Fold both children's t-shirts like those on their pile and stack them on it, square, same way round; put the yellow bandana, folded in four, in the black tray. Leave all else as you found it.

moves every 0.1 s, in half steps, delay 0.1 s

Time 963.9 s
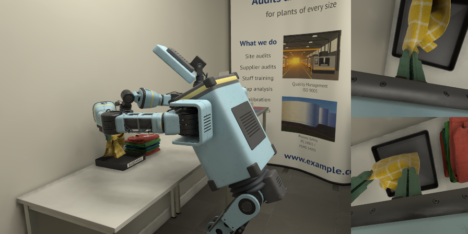C511 R413605702474595515555502584002e500565716 L396611680492589544582531452003e426567584

R500494500493498505500 L500492498487496506500
R502492500489498508500 L502486498481494509500
R504492499485498508500 L504484497476492512500
R504492499483496509500 L501482496474492512500
R504490499483496509500 L501484496474492512500
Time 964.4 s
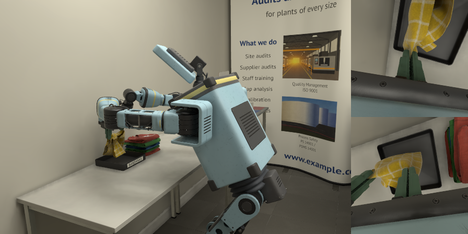C511 R413603702467594505553514584002e503567721 L396607679482595527582529451003e428560592

R502490500485498508500 L499484496474492512500e523466541
R502490500485498508500 L502484498476492512500
R504492497487496508500 L502486498480492511500
R504496499491498506500 L502492498483494509500
R500496500 L500494498
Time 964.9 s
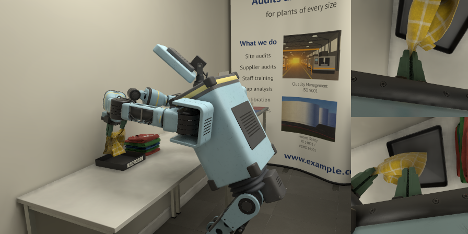C511 R414601702461592493549528583002e507570726 L396604679471596506583528452003e434554602

hold
hold
R500500500
hold
hold
hold
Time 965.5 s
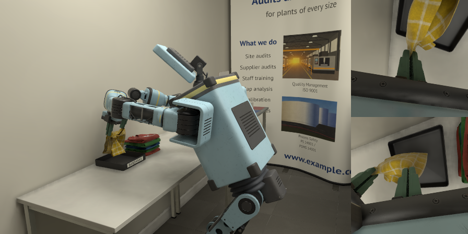C511 R414601702460592492549528582002e507570726 L396603679471596505583528451003e434554603

hold
hold
hold
hold
hold
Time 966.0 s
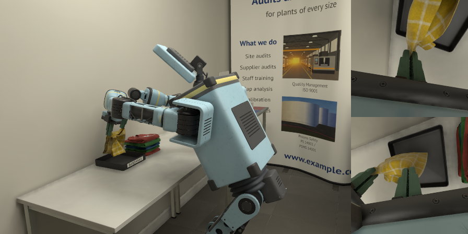C511 R414601702460592492549528582002e507570726 L396603679471596505583528451003e434554603

hold
hold
hold
hold
hold
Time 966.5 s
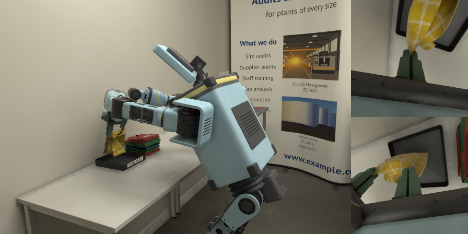C511 R414600702460592492549528582002e507570726 L396603679471596505583528451003e434554603

hold
R502494500501500504500 L502492500502500502500
R502486498501500506500e508492511 L502482500507502503500
R504478497503500508500 L504470497509502505500
R505470495504502510500 L504464497513504504500
R505464491504502513500 L506452499515504506500
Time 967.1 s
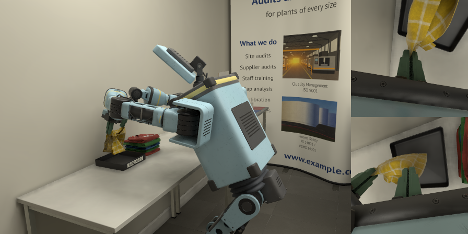C511 R414597702456590494548529583002e509568729 L397599678469594510582532452003e432552598

R505462491504502513500 L506448497517504507500
R505462491506500513500 L508446497517504507500e491472457
R504464489507500515500 L507446495519506507500
R504468489505502515500 L507446495517506507500
R504472489505502515500 L507446495517504507500
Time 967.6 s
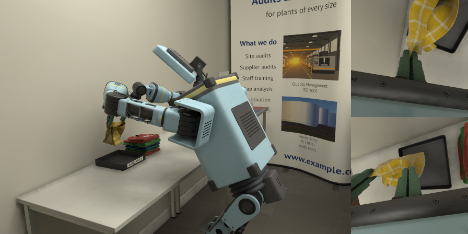C511 R415587699444583499545531584002e512566732 L399585677463589527577545454003e429546587

R504474487507502517500 L508446497516504510500
R504474485507502519500 L508444497516506512500
R503476483506502521500 L507444495514506512500
R503478481506502523500e512498510 L509444494514504510500e501476471
R501480480508502523500 L509444494514504512500
